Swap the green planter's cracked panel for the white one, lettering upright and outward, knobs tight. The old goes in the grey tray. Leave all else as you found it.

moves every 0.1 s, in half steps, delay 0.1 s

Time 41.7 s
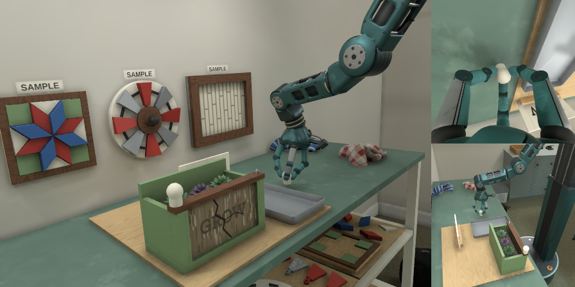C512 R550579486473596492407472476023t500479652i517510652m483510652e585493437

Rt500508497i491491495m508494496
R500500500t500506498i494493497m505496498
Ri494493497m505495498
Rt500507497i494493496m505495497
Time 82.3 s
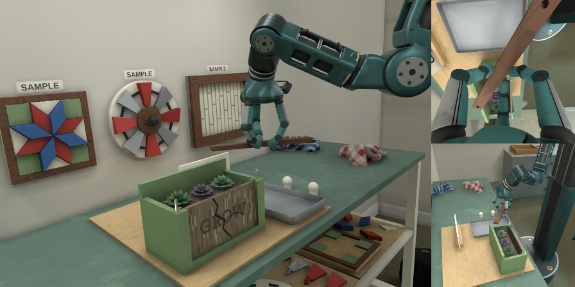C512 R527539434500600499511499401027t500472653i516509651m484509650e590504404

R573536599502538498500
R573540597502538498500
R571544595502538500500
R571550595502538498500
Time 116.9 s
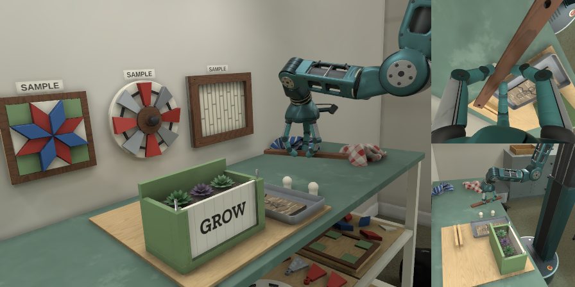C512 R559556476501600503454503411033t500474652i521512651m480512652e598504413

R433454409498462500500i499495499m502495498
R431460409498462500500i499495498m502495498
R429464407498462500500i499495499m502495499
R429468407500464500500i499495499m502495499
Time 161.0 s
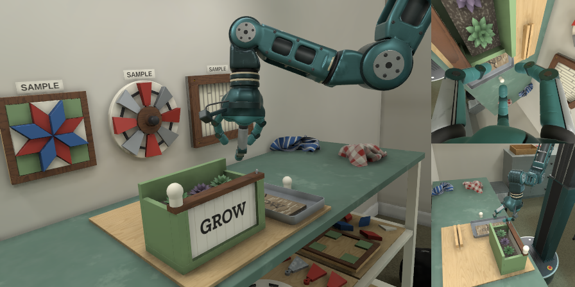C512 R513541435484583553491446584050t500467652i529517652m471517652e586502407

R563542593502440500500
R561542593500440500500
R559542591500440498500
R559542587500440494500
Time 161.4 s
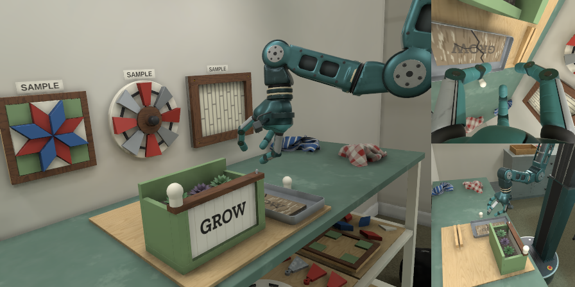C512 R525549453464583543461445573050t500467652i529517652m471517652e595504409

R557542587498440490500
R557542587496436486500
R559542587496430482500
R557544583498422474500
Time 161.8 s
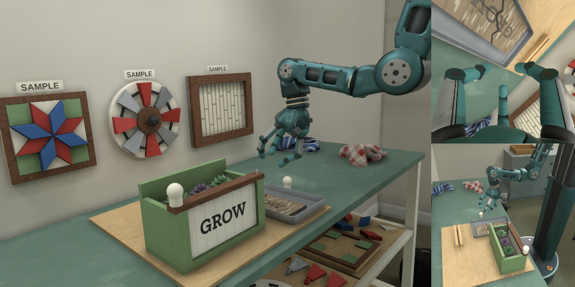C512 R538559471454586521428450549050t500467652i529517652m471517652e596503418

R551544575502420468500
R533542548506434468500
R514538522506452476500
R500524506506474486500
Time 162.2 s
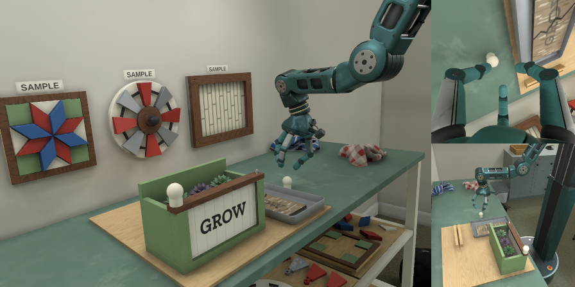C512 R550569486467594498406467502050t500467652i529517652m471517652e589496433

R498508502
hold
hold
hold
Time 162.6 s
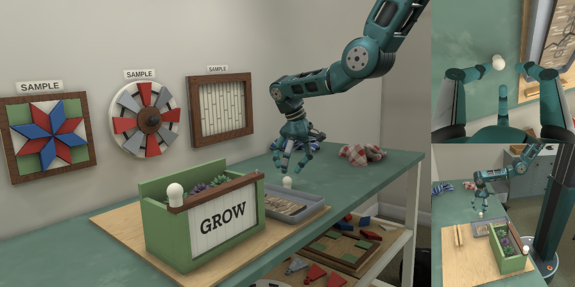C512 R551572486473596497404473490050t500467652i529517652m471517652e587495435

R498500500
hold
hold
hold
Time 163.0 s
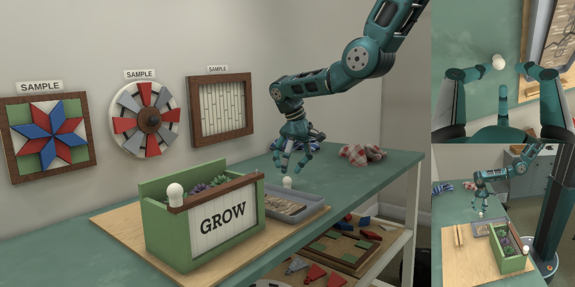C512 R550572487473596498404473491050t500467652i529517652m471517652e587495435

hold
hold
R498498500
hold
hold
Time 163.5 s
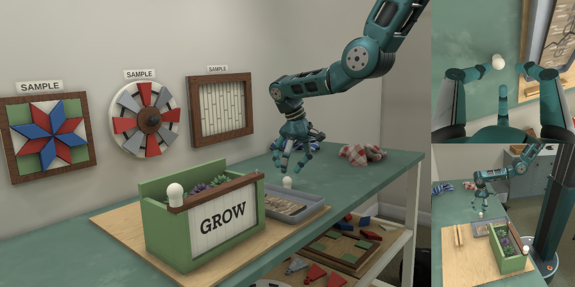C512 R550572486473596498404473491050t500467652i529517652m471517652e587495435

hold
R502522498t500504500i496498500m504498500
R504542496
R502548498t500504500m504498500
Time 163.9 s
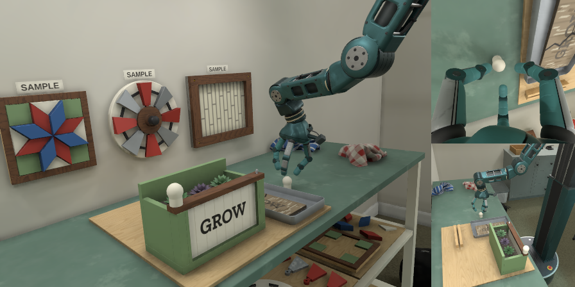C512 R550575486473596497404473490047t500469652i527516652m472516652e586495435

R500542500t500504500i496498500m504498500
R500524500t500504500i496498500m504498500
Rt500504500m504498500
Rt500504500i496498500m504498500
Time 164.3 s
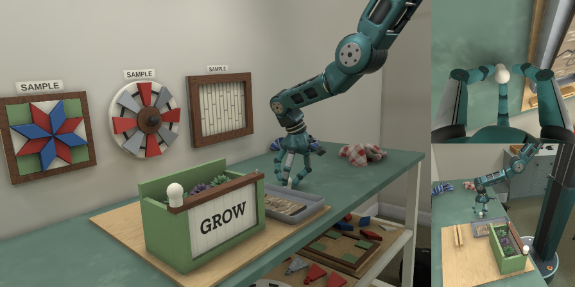C512 R550582486473596497404473491036t500474652i523513652m477513652e584492438

Rt500504500i496498500m504498500
Rt500504500m504498500
Rt500504500i496498500m504498500
Rt500504500i496498500m504498500
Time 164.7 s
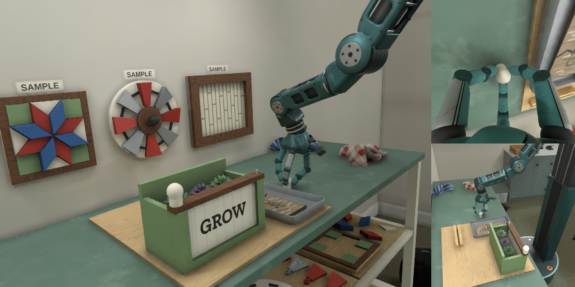C512 R550582486473596498404473491027t500478652i519511652m481511652e584492438

Rt500499500i496498500m501500500
Rt500502499i497498499m504498498
Rt500506497i494496496m508495496
Rt500509496i492495495m510494495
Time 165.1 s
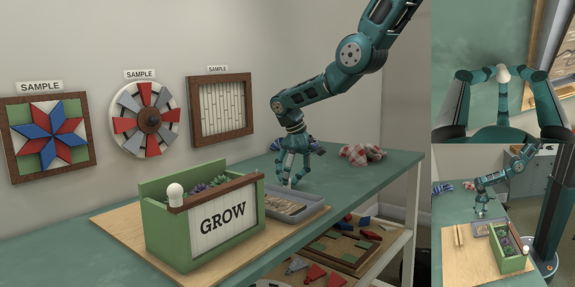C512 R550582486473596498404473491025t500479652i518510653m482511653e584492438

Rt500506498i494496497m508495497
R500496502i494496497m508495496
R500476502
R500456500t500506498i493496497m508495496
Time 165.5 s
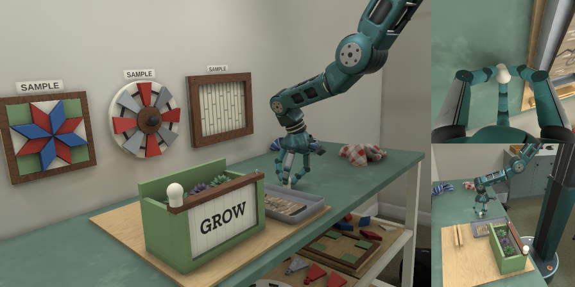C512 R550581486473596498404473491024t500480652i517510652m482510652e584492438

R500444498m508495496
R500444498t500507497i492495496m509494496
R500466498t500508497i491494496m510494495
Rm510493495
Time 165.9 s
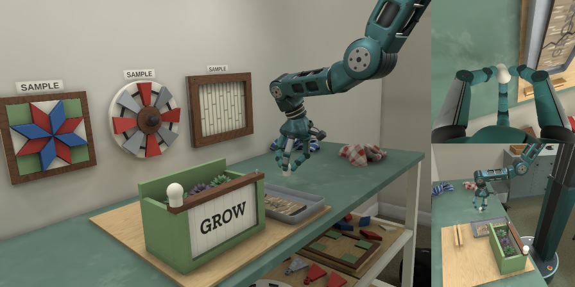C512 R550569486473596498404473491023t500480652i517510652m482510652e587495434

hold
R500500502
hold
hold
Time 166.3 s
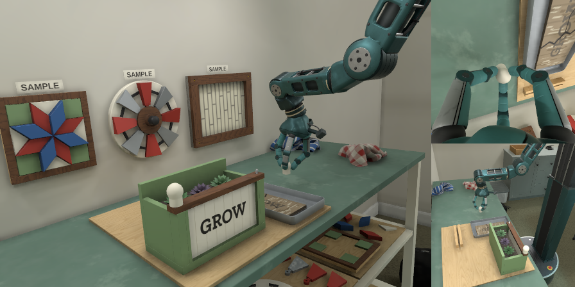C512 R550569486473596498404473491023t500480652i517510652m482510652e587496434

B496500500
B486500500
B471500500
B457500500
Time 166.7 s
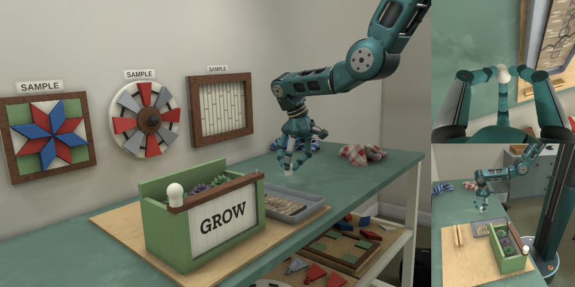C512 R553570484473596497404473491023t500480652i517510652m482510652e589496432

B448500500
R508494492 B443500500
B442500500
B447500500
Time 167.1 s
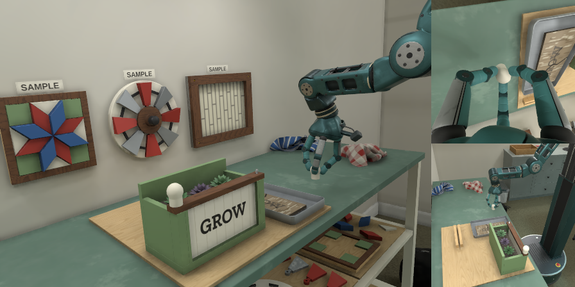C512 R570569467473596498404473490023t500480652i517510652m482510652e605496417

B457500500
B469500500
B484500500
hold
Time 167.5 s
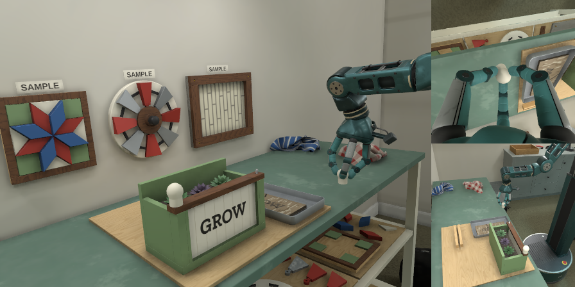C512 R583569455473596498404473490023t500480652i517510652m482510652e619496404

hold
hold
hold
hold
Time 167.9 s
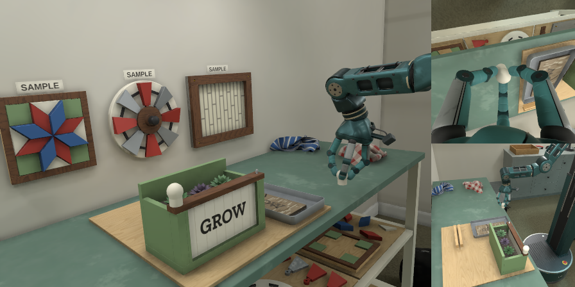C512 R582570456473596497404473491023t500480652i517510652m482510652e619496403

R500494494500494500500
R482486490500464500500
R462476483500432500500t500508496i491494495m510493495
R440464471500418500500m510493495
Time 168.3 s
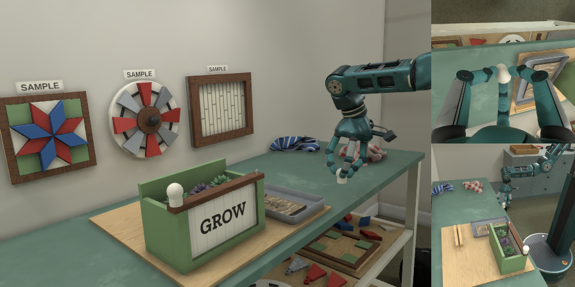C512 R580567454474596493408473473023t500480652i517510652m482510652e619496403

R425452459500414500500m510493495
R417444451502414500500m510493495
R415444449502416500500m510493495
R413444449500418500500m510493495
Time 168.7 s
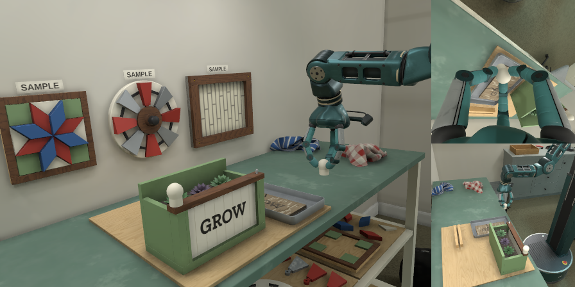C512 R564557445484597479442474423023t500480652i517510652m482510652e613495399

R411444449498420500500m510493495
R409446449498418500500m510493495
R411448447500418500500m510493495
R411450447500416502500m510492495
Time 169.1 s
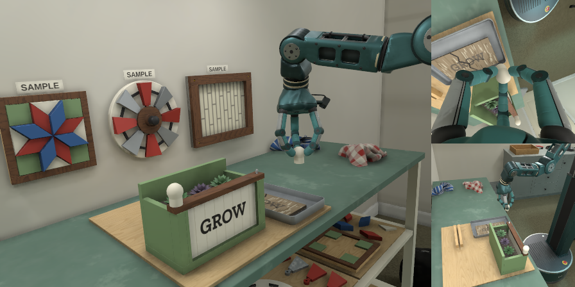C512 R544545433500596474498474404023t500480652i517510652m482510652e602490397

R411452447500412502500m510492495
R415460449500410500500m510492495
R423472453500410500500m510492495
R444494467500422500500m510492495
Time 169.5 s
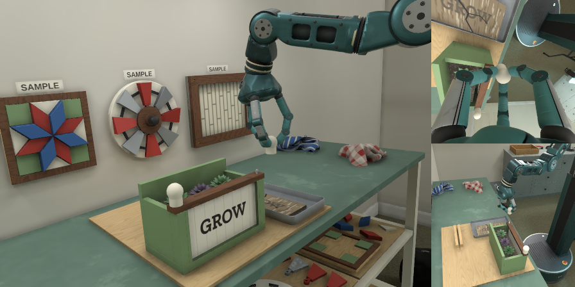C512 R526535422517596479558474423023t500480652i517510652m482510652e589481395

R468514482500440502500m510492495
R488514494498468502500m510492495
R498504500m510492495
R502500502500498500500m510492495
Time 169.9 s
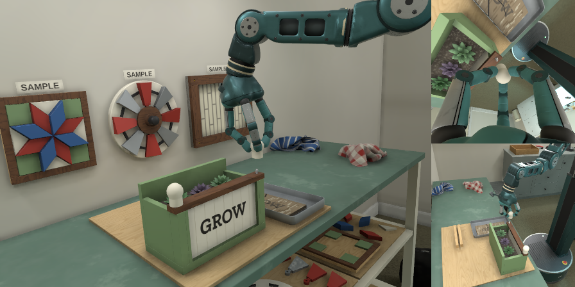C512 R519537418523596486582473450023t500480652i517510652m482510652e582475393

R502502502500500500500m510492495
Rm510492495
Rm510492495
Rm510492495
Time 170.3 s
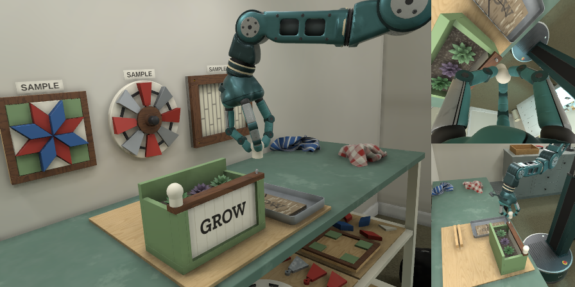C512 R520537418523596486582473450023t500480652i517510652m482510652e582475394

Rm510492495
R500502500m510492495
R498514500m510492495
R496528502m510492495
R498530502m510492495
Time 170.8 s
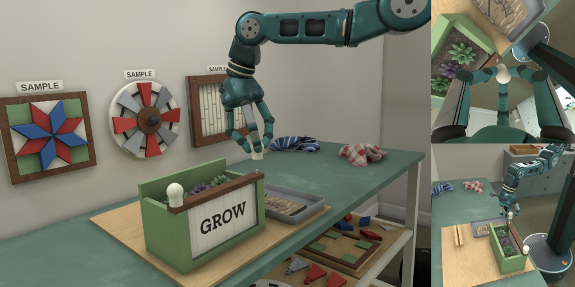C512 R519538418523596486582473450023t500480652i517510652m482510652e582475394

R498524502m510492495
R500518500i491494496m510492495
R500514500i491494496m510492495
R500512500i491494496m510492495
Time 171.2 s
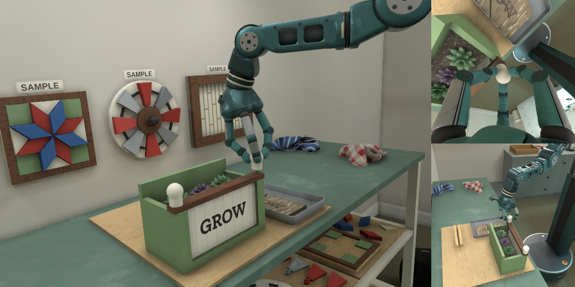C512 R519544419523596486582473450023t500480652i517510652m482510652e581473394

R500508500m509492495
R500506500m509492495
Rm509492495
Rm509492495
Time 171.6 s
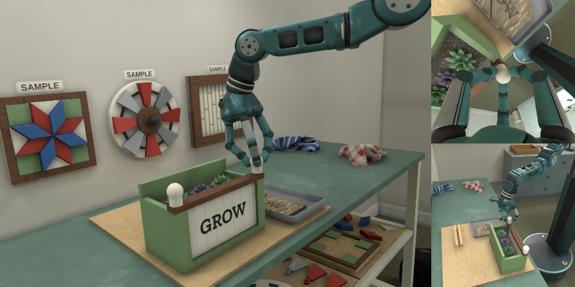C512 R519545419523596486582473450023t500480652i517510652m483510652e581473394

Rm509492495
R502502498500504500500i491494495m509492495
R502502500500524500500i491494495m509492495
R504502502500548500500i491494496m509492495
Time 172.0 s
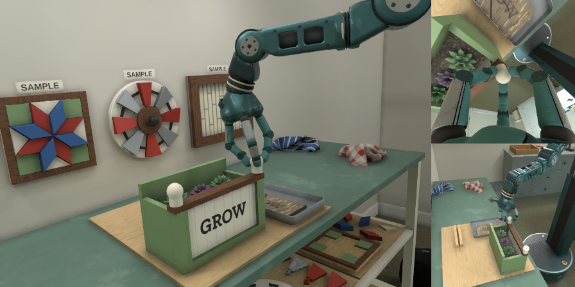C512 R519545419522596486580474447023t500480652i517510652m483510652e581473394

R504502502500578500500i492494496m509492495
R506502500500604500500i492494496m509492495
R506502500500616500500i492494496m509492495
R506502500500616500500i492494496m509492495
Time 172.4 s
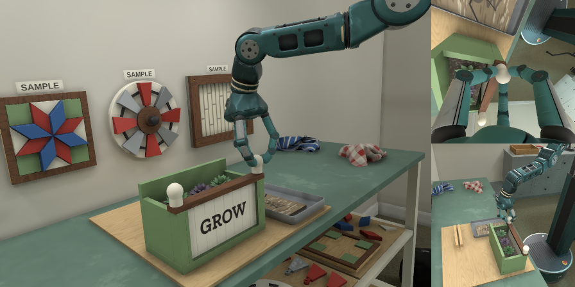C512 R519546419511596476543473414023t500480652i517510652m483510652e581473394

R504500498500616498500i492494496m509491495
R504500498500618498500i492494496m509491495
R504502496500618498500i492494496m509491495
R502502496500616500500i492494496m509491495
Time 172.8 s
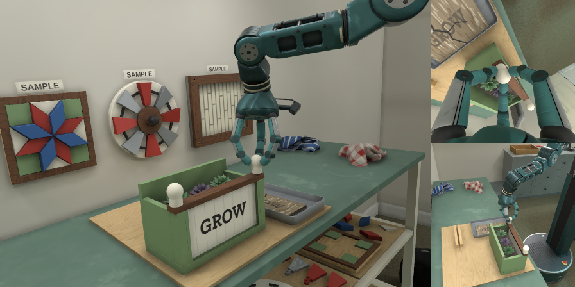C512 R520546419488596475461473412023t500480652i517510652m483510652e579471395

R502500496500616500500i492494496m509491495
R500500496500618498500i492494496m509491495
R500502496498618498500i492494496m509491495
R498502496498616500500i492494496m509491495
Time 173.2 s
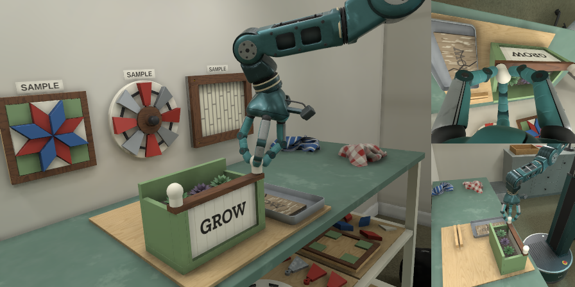C512 R520546419474596494407473475023t500480652i517510652m483510652e578469395

R498500498498616500500i492494496m509491495
R498500498500616500500i492494496m509491495
R496502498500618502500i492494496m509491495
R496502500498618502500i492494496m508491495
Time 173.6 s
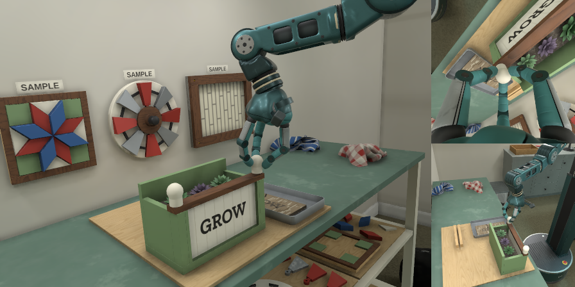C512 R520546418478596516421473555023t500480652i517510652m483510652e577468396

R496500500498618502500i492494496m509491495
R496500502498618502500i492494496m508491495
R496502502500618502500i492494496m508491496
R496502504500618502500i492494496m508491495
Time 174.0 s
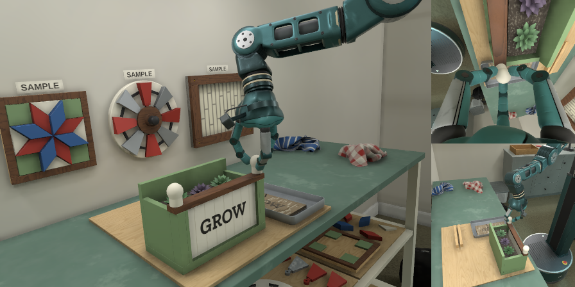C512 R519546418498596527492473596023t500480652i517510652m483510652e579469396

R498500504500616502500i492494496m508491496
R498502506500618502500i492494496m508491495
R500502506500618502500i492493496m508492496
R500500506500618502500i492493496m508491495
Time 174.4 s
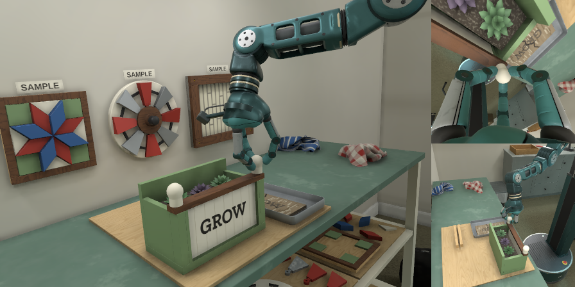C512 R519546418520596519569472567023t500480652i517510652m483510652e579471395

R502502506502618502500i492493496m508491496
R502502506502608502500i492493496m508492496
R502500504502568502500i493494497m508491496
R502502502502524502500i493493496m508491495
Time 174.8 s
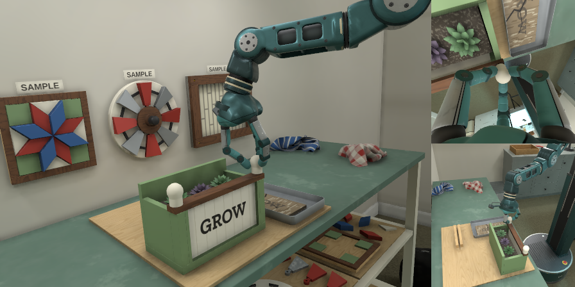C512 R519546419527596497596473492023t500480652i517510651m483510652e581472395

Ri493494496m508491495
Rt500509496i493493496m508491495
Rt500507497i495495497m506493496
R502502500500490500500t500502499i498498499m502498499
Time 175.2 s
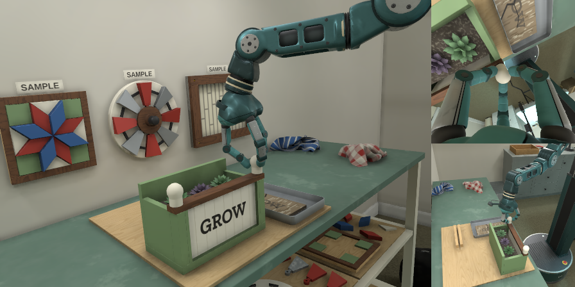C512 R519546419526596495595474481023t500480652i517510651m483510652e581473395

R502504498500474500500t500499500i501500500m499500500
R502504498500440500500t500499500i501501500
R502502496500408500500t500498500i502501500m498501500
R500500498500392500500
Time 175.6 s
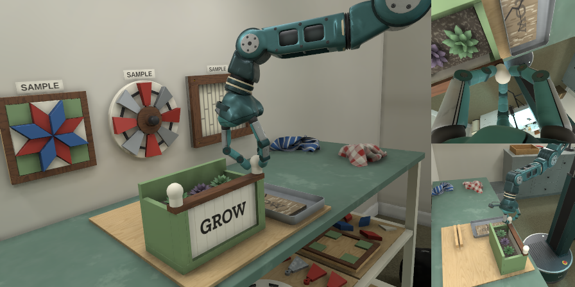C512 R519546419527596501596473503026t500478652i518511652m482510652e581473395

R502500498500388500500
R502498498500388500500
R502498498500390500500
R502498498500390500500
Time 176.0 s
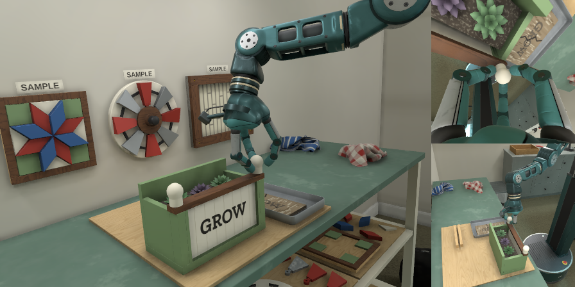C512 R520546418516596523555472579029t500476652i520511652m480511652e580471395

R502500500498390500500t500501500
R502500500498390500500
R504498502500390500500
R504498502500388500500
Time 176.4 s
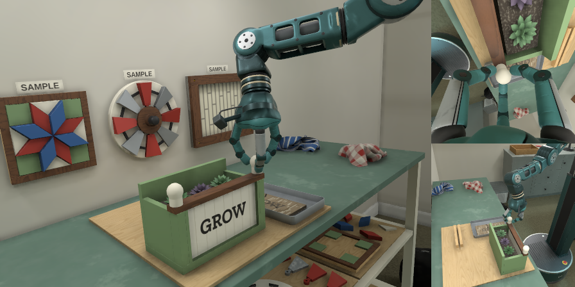C512 R520546418494596526479473594029t500477652i520511652m480511652e579469396

R502500502500388500500
R502500502500390500500
R502500502500390498500
R500498502500390498500
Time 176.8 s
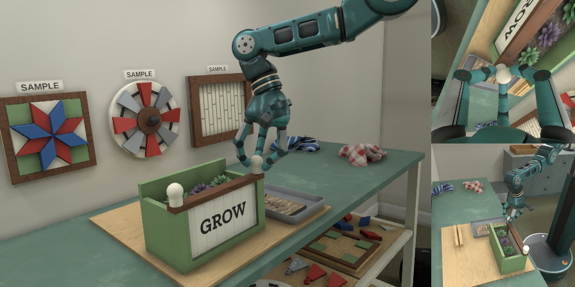C512 R520546419476596513416473547029t500477652i520512652m480511652e577467396

R500498502500390500500
R500500502500390500500
R500500502502390500500m499500500
R498500502502390500500
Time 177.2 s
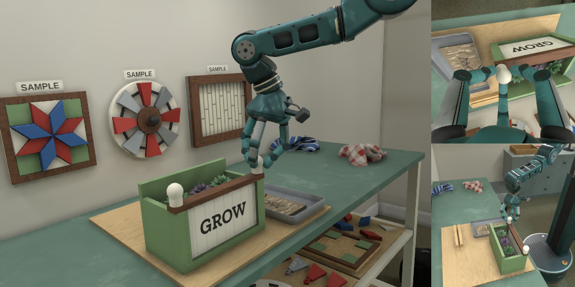C512 R520546419474596494406473479029t500477652i520512652m480511652e577468396

R498502502500388500500t500499500
R496500500500388500500i501500500
R496500500500390500500
R496500500500390500500t500499500m499500500
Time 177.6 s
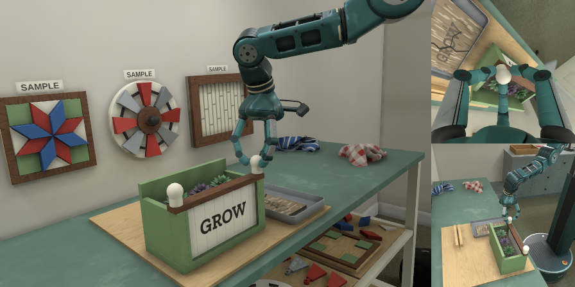C512 R519546419487596477453473416030t500477652i520512652m480512652e579470395

R498500500502390500500i501500501
R498500500502390500500
R498500498500390500500
R498500498500390500500
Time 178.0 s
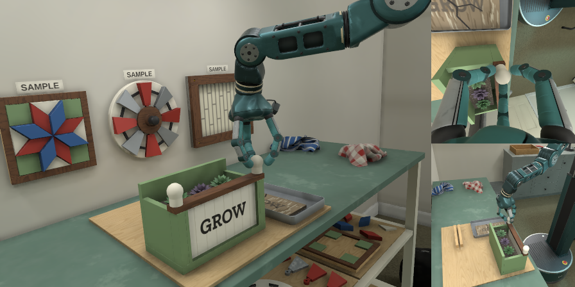C512 R519546419511596476540473412032t500476652i521512653m479512652e580472394

R498500500500398500500
R498500500500436500500
R500500502500476502500
hold
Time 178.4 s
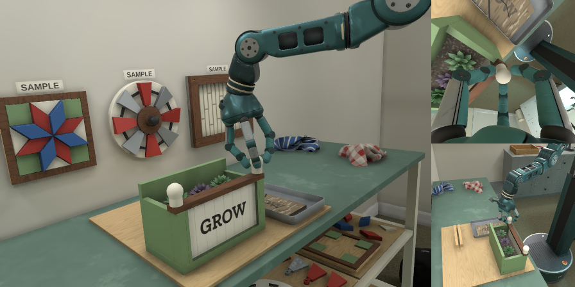C512 R519546419523596486581473448032t500476652i521512653m479512652e580472394

hold
R502500500500512500500t500502501i497498500m501499501
R502500500500526498500t500504501i495497500m503498501
R502500500500560498500t500505500m504498500
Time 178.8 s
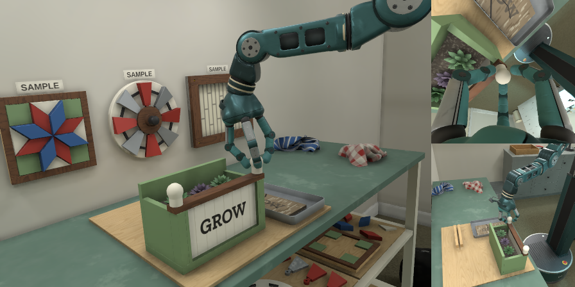C512 R519546419522597486581474447031t500476652i521512653m479512652e581473394

R502500502500592500500t500501500i495497500m505497500
R504500502500608500500t500500499i499500499m503498499
R504500502500612500500t500505498i495497497m505497498
R504500500500610500500t500510496i491495495m509495495
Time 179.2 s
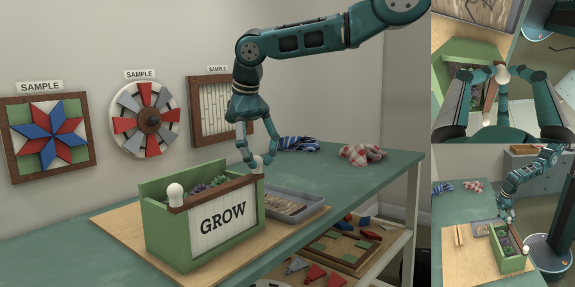C512 R519546419510596475536473411026t500477653i517510653m482511653e580472394

R502500500500610500500t500512496i489493495m512493494
R502500500500610500500m512493494
R504498500502612500500
R502498498500610500500i489494495
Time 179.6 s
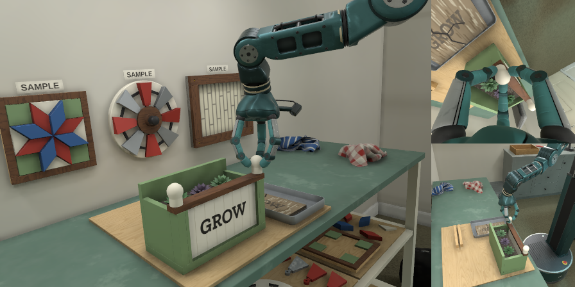C512 R520546419488596475459473413023t500479653i516509652m482510653e579471395

R502500498500610500500
R502500498500612500500
R502500498498610500500
R500500498498610500500
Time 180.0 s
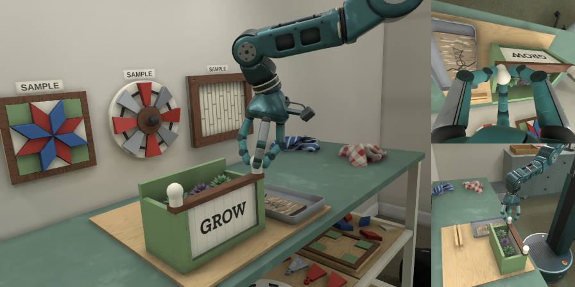C512 R519546418474596493408473472023t500480653i516509652m482510653e578469395

R500500498498612500500
R500500498498612500500
R500500498498610500500
R498500498500610500500
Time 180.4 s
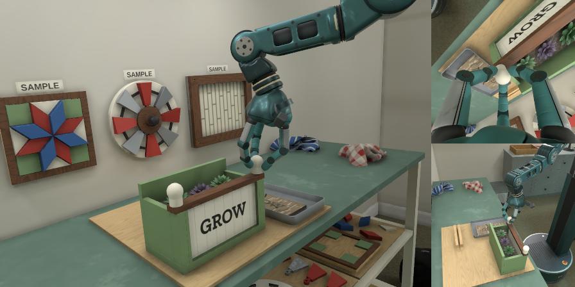C512 R519546418477596514418473550023t500480653i516510652m482510653e577467396

R498500500500612502500
R498500500498612502500
R498500500498612502500
R498500500500612502500
